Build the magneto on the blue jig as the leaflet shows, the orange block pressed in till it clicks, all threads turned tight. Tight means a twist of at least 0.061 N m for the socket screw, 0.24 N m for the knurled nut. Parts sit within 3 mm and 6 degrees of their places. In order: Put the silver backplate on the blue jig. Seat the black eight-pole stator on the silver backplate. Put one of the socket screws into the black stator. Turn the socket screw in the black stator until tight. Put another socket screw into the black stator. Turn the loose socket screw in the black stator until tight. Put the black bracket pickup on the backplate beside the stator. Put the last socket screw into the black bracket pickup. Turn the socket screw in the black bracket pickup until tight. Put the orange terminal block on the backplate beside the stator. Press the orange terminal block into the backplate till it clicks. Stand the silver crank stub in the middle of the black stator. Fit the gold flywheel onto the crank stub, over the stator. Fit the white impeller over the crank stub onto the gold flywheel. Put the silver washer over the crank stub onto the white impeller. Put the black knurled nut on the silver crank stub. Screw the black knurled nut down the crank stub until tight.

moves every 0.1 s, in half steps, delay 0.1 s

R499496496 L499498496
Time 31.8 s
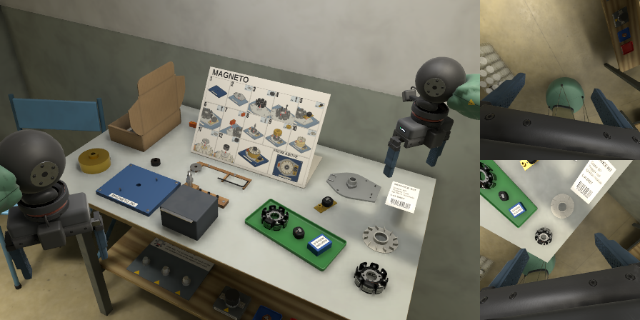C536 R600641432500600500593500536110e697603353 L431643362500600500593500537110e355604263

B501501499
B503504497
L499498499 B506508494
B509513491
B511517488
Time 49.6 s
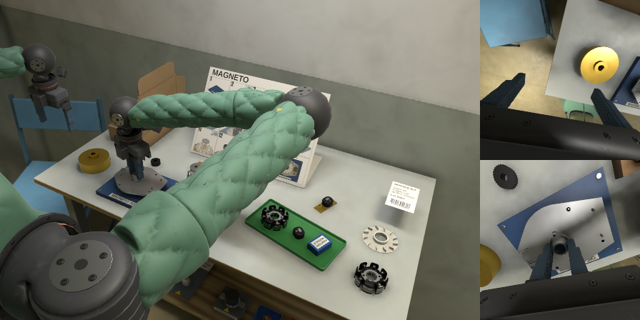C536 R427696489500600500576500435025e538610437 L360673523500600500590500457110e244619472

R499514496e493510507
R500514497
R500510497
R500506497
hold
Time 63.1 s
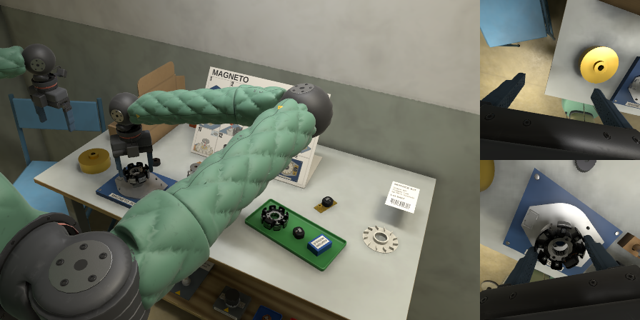C536 R426693489500600500595500531077e538608437 L359673523500600500590500457110e244619471

R502520496
R502520496
R501516499
R501510499
hold
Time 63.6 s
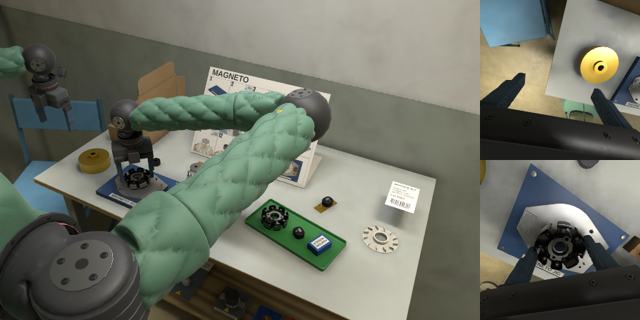C536 R427699489500600500595500531077e538612438 L360674523500600500590500457110e244619471

hold
R500498497501500499511
hold
R500498497500500500500
hold
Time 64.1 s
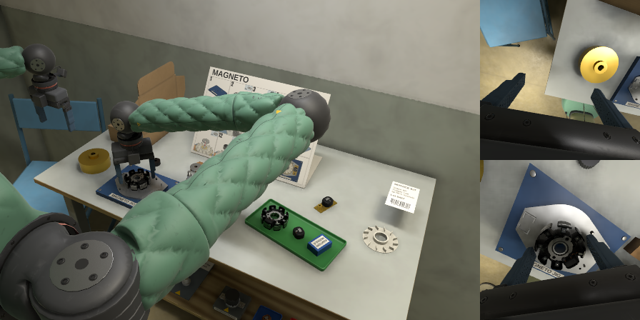C536 R426699489500600501595500531088e538612438 L359673523500600500590500457110e244619472

R503494497
R502482496
R503466497500504500500
R513444496500518500500
R529428493500540500500
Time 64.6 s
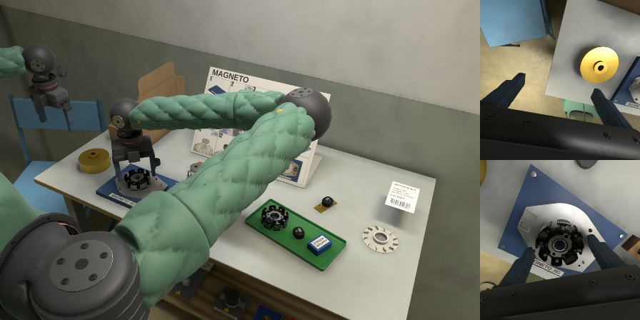C536 R428693489500600500597500525088e539608436 L359674523500600500590500457110e244619472

R551436488500570500500e533462467
R567460487500592500500
R570476487500594500500
R564486490500588500500
R553492490500578500500e531496469
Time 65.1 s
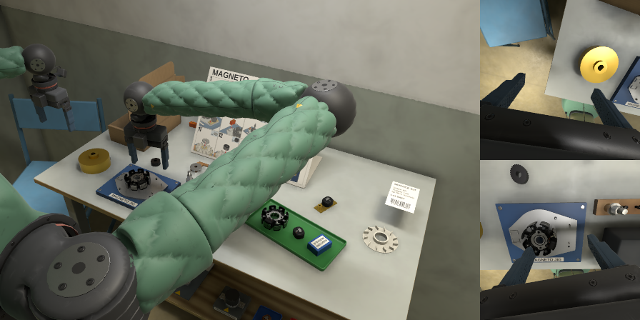C536 R442683487500600500591500458088e551601425 L360673523500600500590500457110e244619471

R546496491500566500500e525498474
R540496490500556500500e522500477
R539498492500552500500e519504480
R549498491500564500500e524504473
R560500488500580500500e528502466
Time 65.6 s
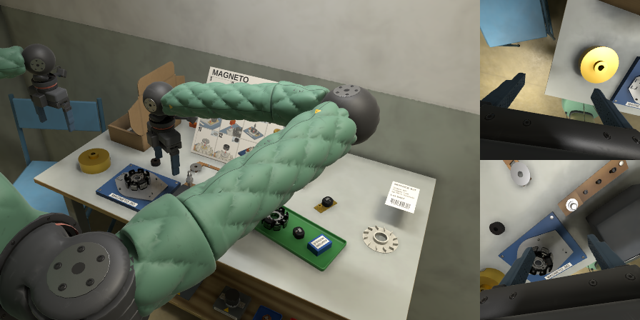C536 R454682485500600500553500415088e558600416 L359674523500600500590500457110e244619471

R566506486500590500500e528502463
R564512487500590500500
R557518488500582500500
R550522489500572500500
R539530492500554500500
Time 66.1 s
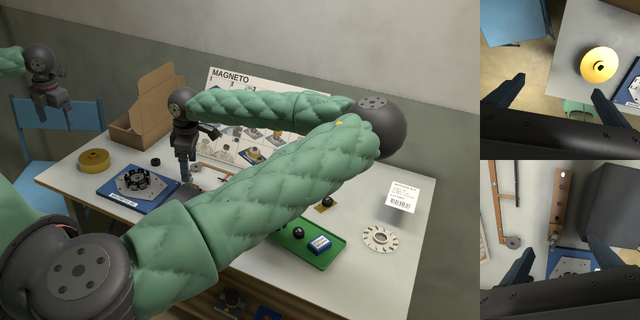C536 R471687482500600500471500404088e567601405 L360673523500600500590500457110e244619471

R527534494500538500500
R516528496500522500500e500512503
R507528496e495512510
R506528497503500497500e495514510
Re497518508
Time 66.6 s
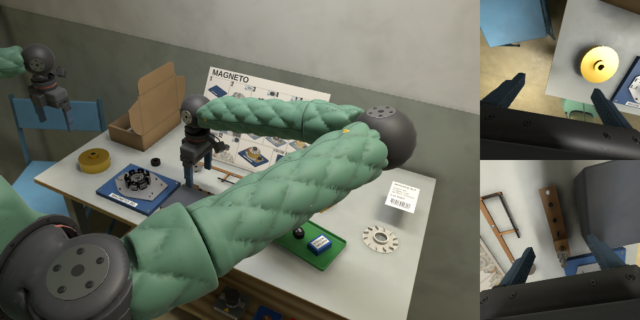C536 R475690482498600497454497411088e568603404 L359673523500600500590500457110e244619472

hold
hold
R504516496
R504506496
R504498496
